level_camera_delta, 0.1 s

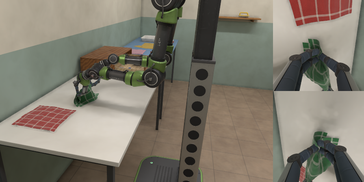R -298 563 1532, -40 92 -5, 91 40 11, 0, tips 0 -9 145, 12 4 146, -12 4 147. L -345 561 1341, -35 91 22, -76 -41 50, 0, tips 0 8 145, 12 -6 146, -12 -4 146. Base. Camera 642, 1 37 93, 100 -3 0

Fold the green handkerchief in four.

R497501501500501499500t500510496i500493497m500491496 L497501501500499499500t500490495i500508497m500508497 B500500500
